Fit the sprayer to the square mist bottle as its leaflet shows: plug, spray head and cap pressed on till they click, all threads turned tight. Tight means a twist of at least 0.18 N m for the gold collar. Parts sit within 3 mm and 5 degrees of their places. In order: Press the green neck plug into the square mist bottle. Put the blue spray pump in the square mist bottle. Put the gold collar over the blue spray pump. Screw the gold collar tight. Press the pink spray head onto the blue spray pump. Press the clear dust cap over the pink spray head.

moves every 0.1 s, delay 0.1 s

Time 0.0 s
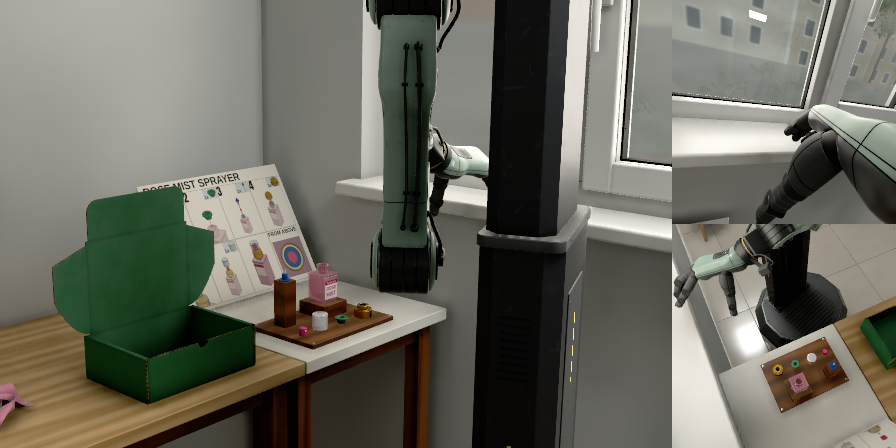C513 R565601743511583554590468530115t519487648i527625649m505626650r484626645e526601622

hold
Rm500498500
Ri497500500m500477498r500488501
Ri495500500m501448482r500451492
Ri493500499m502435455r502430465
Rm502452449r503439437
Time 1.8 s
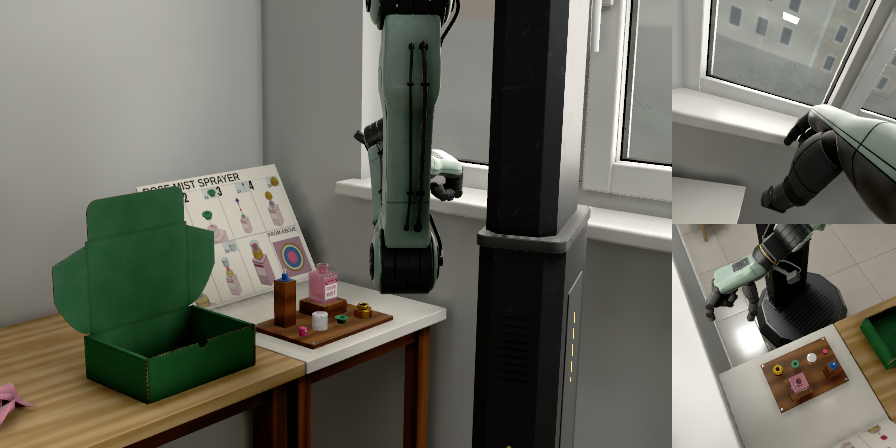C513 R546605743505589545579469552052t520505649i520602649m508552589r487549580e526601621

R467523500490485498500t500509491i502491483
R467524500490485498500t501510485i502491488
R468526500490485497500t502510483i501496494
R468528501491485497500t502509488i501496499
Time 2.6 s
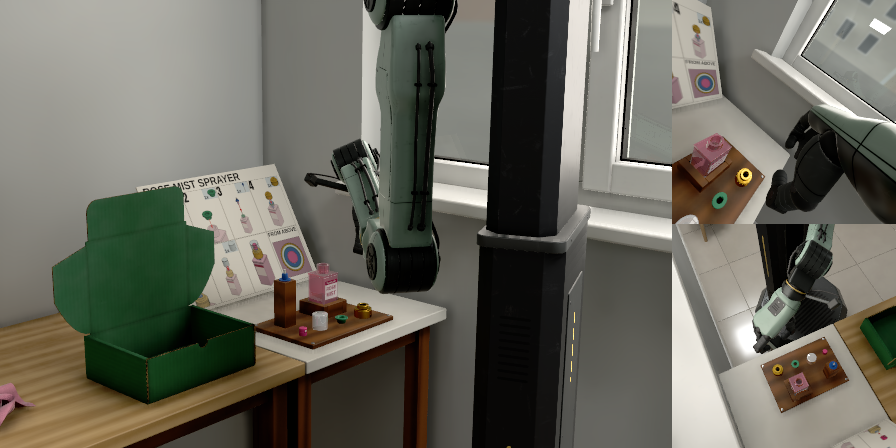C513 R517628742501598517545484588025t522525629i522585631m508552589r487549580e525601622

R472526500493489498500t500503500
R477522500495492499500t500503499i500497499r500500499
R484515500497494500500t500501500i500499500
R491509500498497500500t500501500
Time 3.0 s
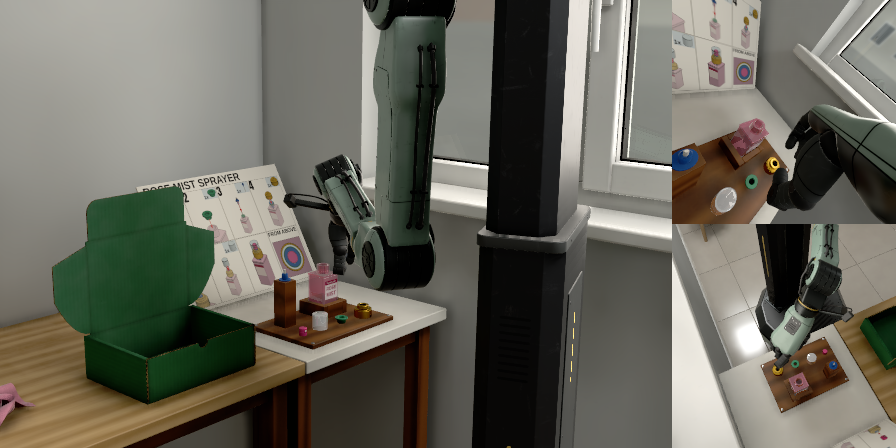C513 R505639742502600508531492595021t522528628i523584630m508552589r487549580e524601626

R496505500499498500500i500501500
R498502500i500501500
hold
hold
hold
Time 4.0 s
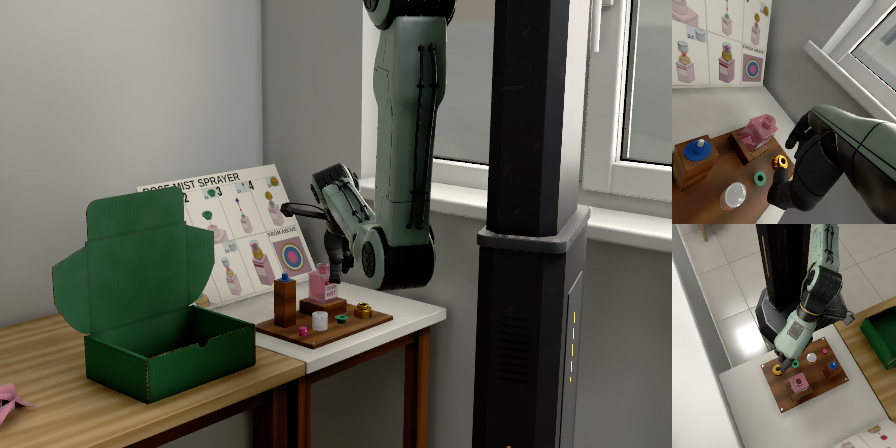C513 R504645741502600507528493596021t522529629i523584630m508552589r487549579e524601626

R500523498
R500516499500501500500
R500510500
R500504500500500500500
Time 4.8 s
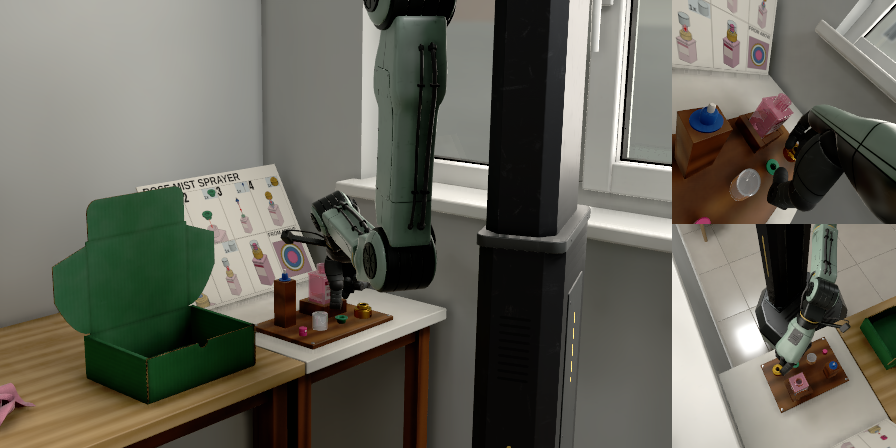C513 R504656741502600506529493595021t522528629i523584630m508552589r487549579e524601625

R500518500
R500520500
R500517499
R500510500t500502500i500498500
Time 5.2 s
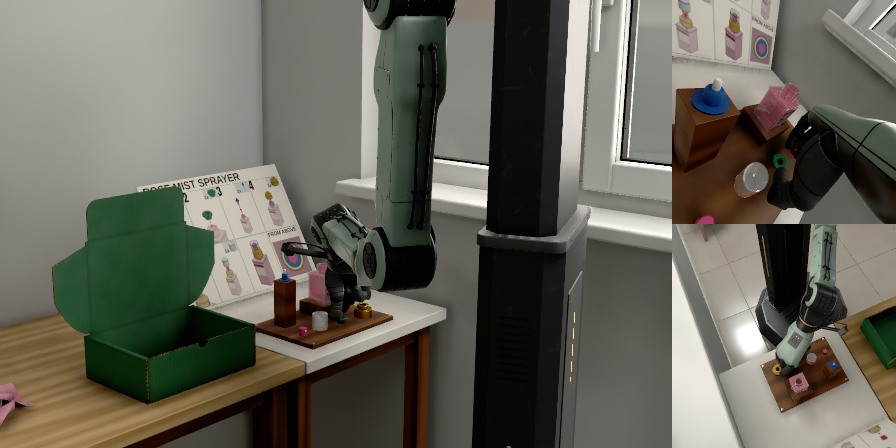C513 R504664741502600506529493595021t522528629i523584630m508552589r487549579e524601625

R500505500t500505500i500495500
hold
Ri500495500
R500500500i500495500
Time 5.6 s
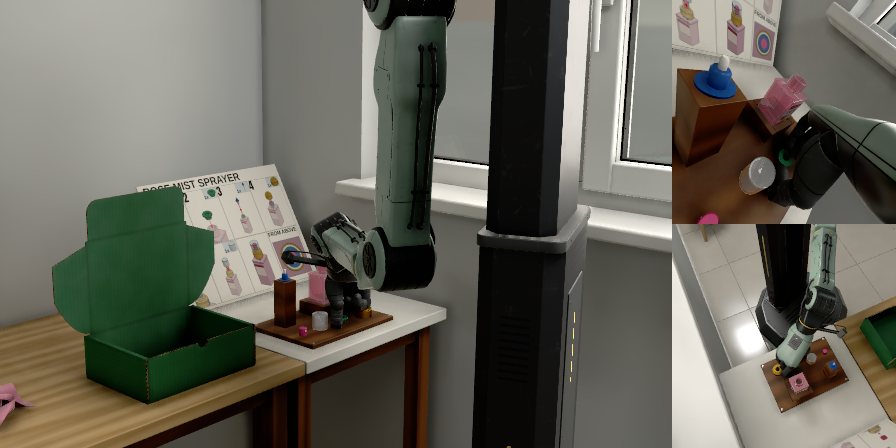C513 R504667741502600506529493595015t522532629i523581630m508552589r487549579e524601625

Rt500501500i500495500
Rt500502500i500498500
Rt500500499i500499499
Rt501502498i501497498m500500497r500500497
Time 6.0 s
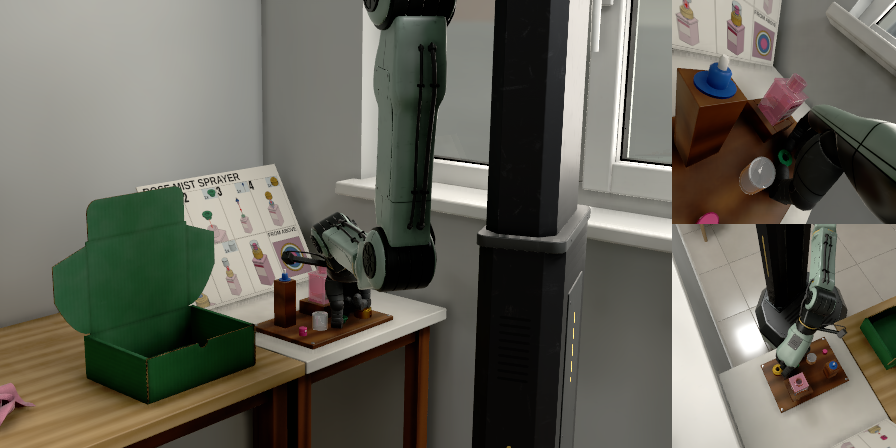C513 R504667741502600507529493595012t522533629i523577631m508552589r487549579e524601625

Rm500500496r500500496
Rt501504499i501496499
R500499500500499500500i500496499m500500496r500500497
R500494500500497500500m500500496r500500497
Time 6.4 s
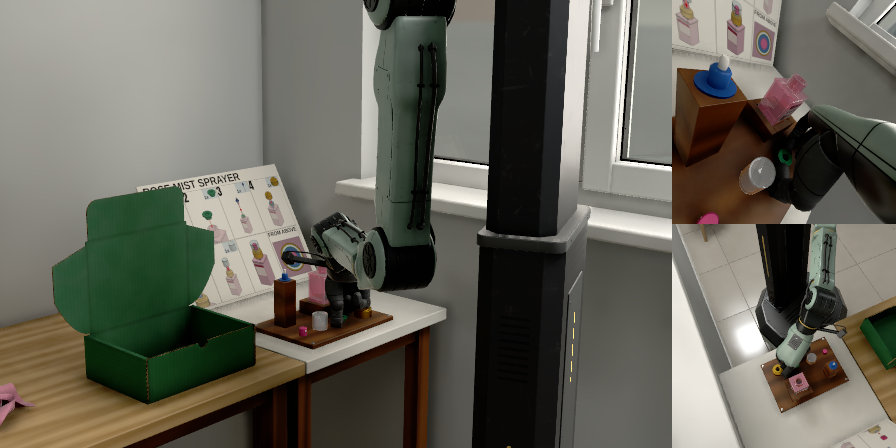C513 R504667741502600507529493595011t523534628i524576630m508552586r487549576e524601625

R500486500500495500500t500504499i500495499r500500497
R500476500500491500500m500500496r500500497
R500467501500487500500t500503499m500500496r500501497
R499464503500484500500
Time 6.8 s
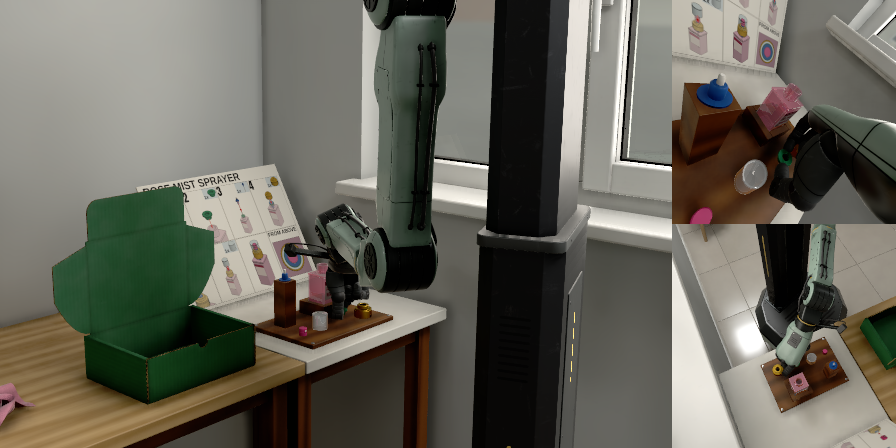C513 R504661741502600507521493598010t522535629i523576631m508552581r487549572e525601624

R498464504500482500500i501495498m500501497r500501497
R496465506500482500500
R495466508499482500500
R493468513499482500500m500501498r499502499
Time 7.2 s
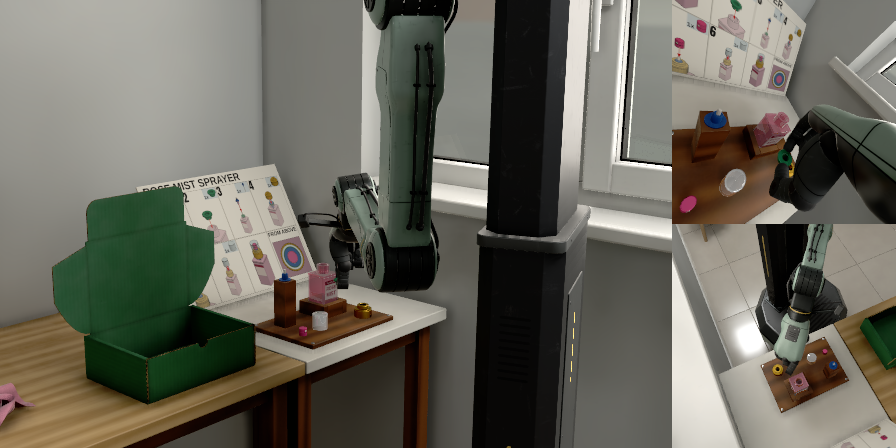C513 R503645742500600508495492600010t522535629i524576631m508553577r487550569e525601624

R491472518500482501500
R488482522500483501500
R486493525499485500500
R486504523499487500500
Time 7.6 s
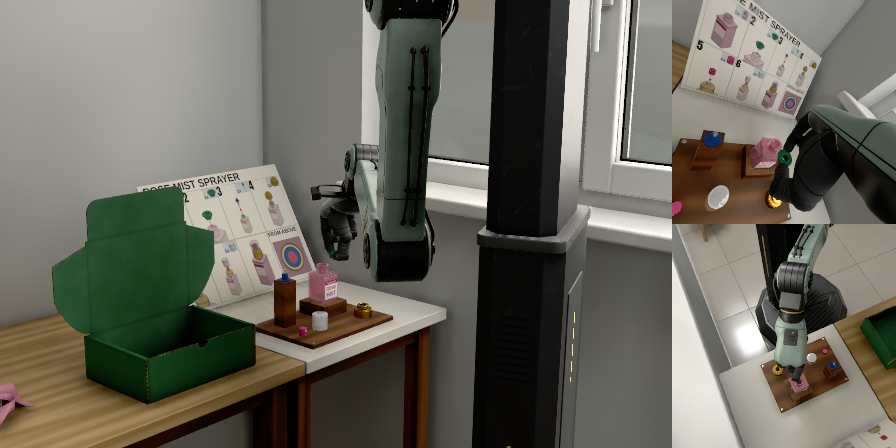C513 R499633750498600507468493595011t522535629i524576631m508554575r486552568e524600636

R489510518500490501500
R494510511500494501500
R498507505501497500500
R499504502i501496498m500500501
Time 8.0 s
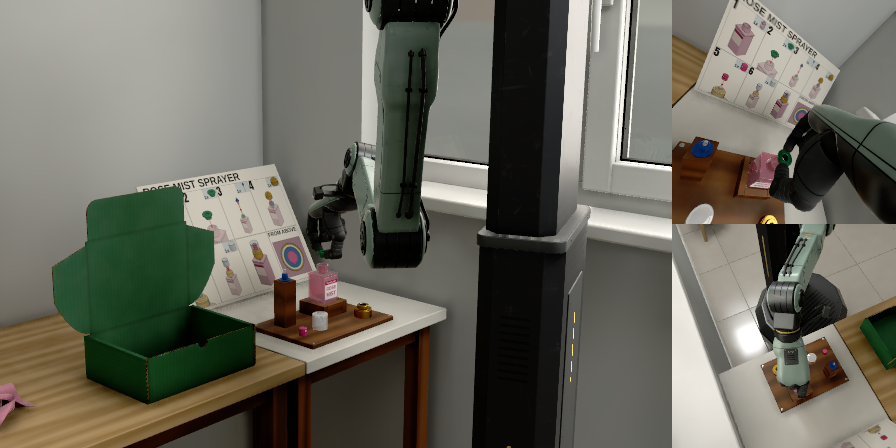C513 R494636758497600505454494588011t522535629i524576631m508554575r486552568e523598646

R499502500t500501499i500497499m500500502r500499501
R500501500m500499504r501499503
Rm500499504r501498504
Rm500499504
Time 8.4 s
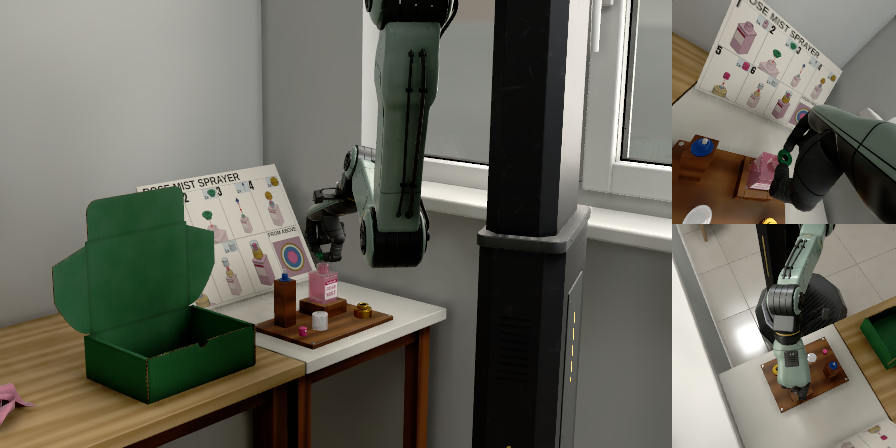C513 R494637758497600506453493588011t522535629i523576631m508554577r486551569e523598646

hold
R500500500
R500503501
R501505501
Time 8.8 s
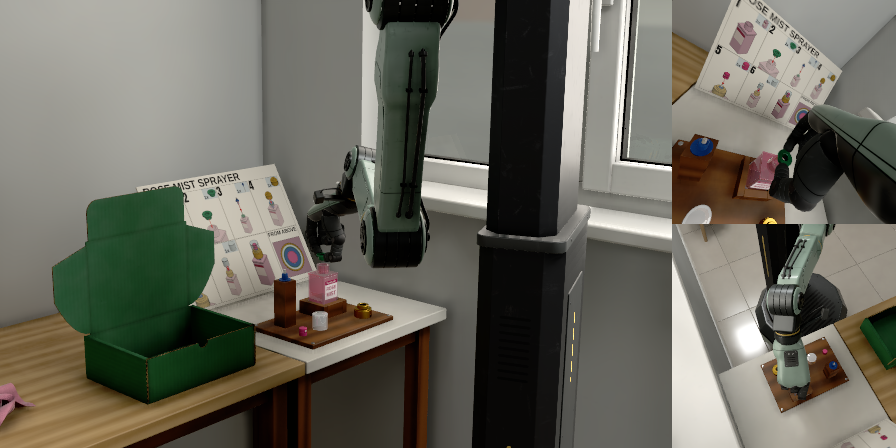C513 R494638758497600506453493588011t522535629i523576631m508553581r487550572e523598646

R501506500
R501507500
R500505500
R500503500i501498499m500500501r500500501
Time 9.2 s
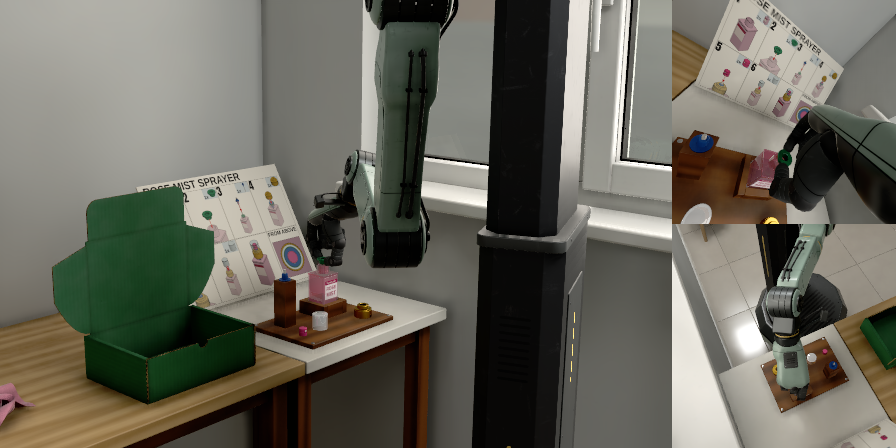C513 R494640759497600506453493588011t522535629i523576631m508553581r487550572e523598646

Rt500501500i500499500
R500502500t500499500i500501500m500500499r500500499
Rm500500499r500500499
R500502500t500499500i500501500
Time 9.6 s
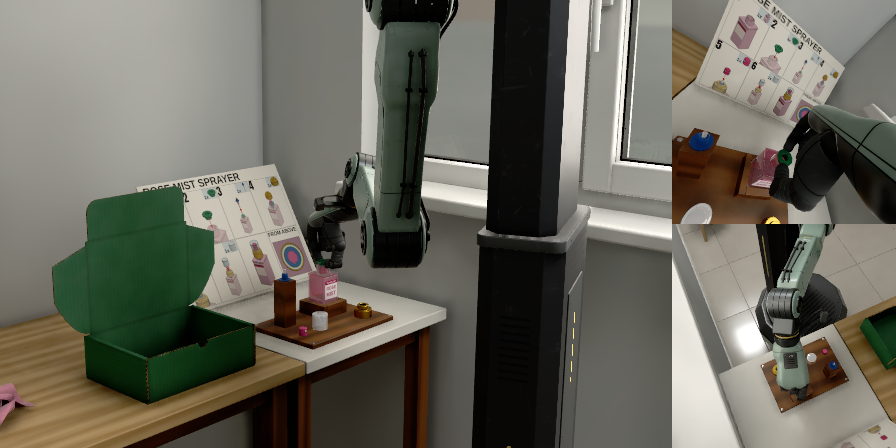C513 R494641759497600506453493588011t522534629i523577631m508553582r487550572e523598646

R500501500t500498500
R500499499t500496500i499503500
R500494499t500495500i499503500
R500491500t500498500i499504499m500500503r500499503
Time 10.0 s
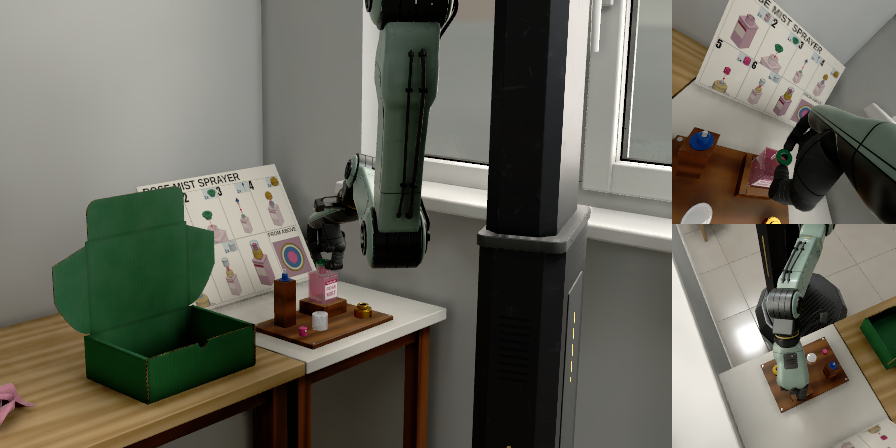C513 R494641759497600506453493588014t522532629i523578631m508553581r487550572e523598646

R500493501t500501500i500502499m500500505r500499505
Rm500500506r500499506
Rm500500505r500500505
Rm500500504
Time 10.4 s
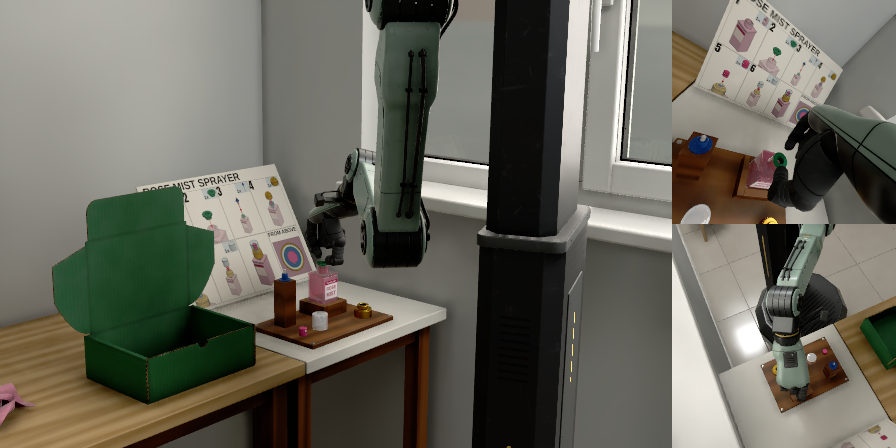C513 R494639759497600506453493588018t522531629i523582630m508552586r487548576e523598646

Rt500502500i500498500r500500502
R500499499t500505500i501495500
R499498499
Ri501495500
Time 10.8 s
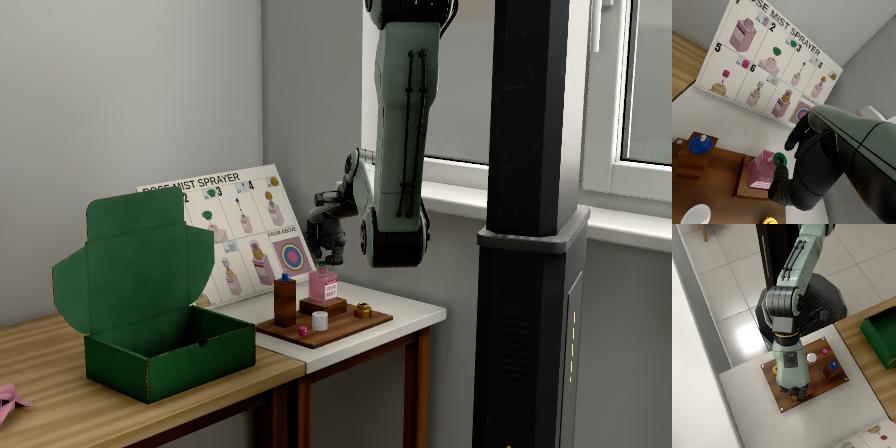C513 R494639759497600506453493588015t522533629i523580630m508552589r487548580e523598646

Ri500495500
Rt500501500i500495500
Rt500502500i500495500
Rt500503500i501495500
